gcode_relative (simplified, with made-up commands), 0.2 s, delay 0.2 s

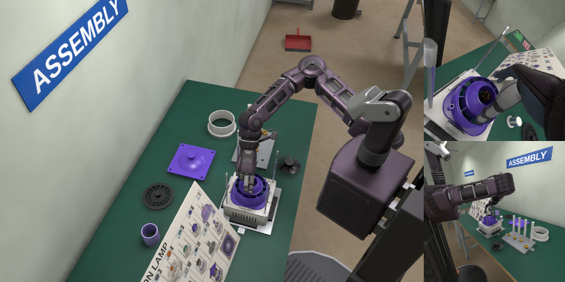R 346 76 160, -4 -1 -100, -52 85 1, 81, tips 13 -9 104, 19 88 105, 5 82 106, -8 34 56, -18 33 49. Base. Camera -56 643 1124, 48 -47 -74, -73 -68 -3

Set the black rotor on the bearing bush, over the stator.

G91 G1 X0.3 Y0.3 Z8.9 A0.0 B0.0 C0.0 S65.1
M100 (thumb) 0.0 11.5 1.0
M100 (index) 0.3 -12.3 0.8
M100 (middle) 0.1 -13.7 0.2
